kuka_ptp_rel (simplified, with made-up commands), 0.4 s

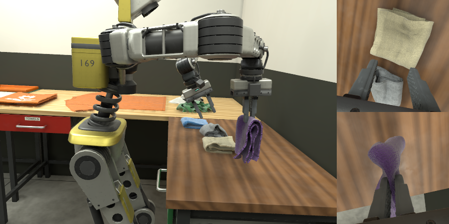R joints 98 42 -97 106 91 -85 -26, 442 -157 988, 7 0 -100, 100 0 7, 8. L joints 100 35 -114 139 54 -81 20, 356 107 942, 47 0 -88, -88 0 -47, 46. Torso joints 428. Base. Camera 173 -966 1184, 2 97 -22, 100 -1 5

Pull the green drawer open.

R: PTP_REL {A1 2.08, A2 -1.43, A3 0.30, A4 -5.29, A5 5.49, A6 -3.24, A7 -3.96}
R: GRIP(5.0)
L: PTP_REL {A1 -0.09, A2 0.01, A3 -0.10, A4 -0.03, A5 -0.17, A6 0.05, A7 0.03}
